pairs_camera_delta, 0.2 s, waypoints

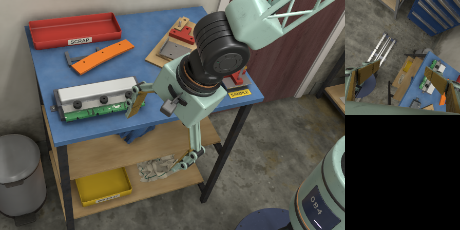R -45 58 938, -38 54 75, -65 -73 20, 159. Camera 1869, 15 -63 -76

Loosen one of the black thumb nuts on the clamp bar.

position x=-8 y=-62 z=+47 rotation rx=-12.4 ry=+17.0 rz=+26.0 grip=-6
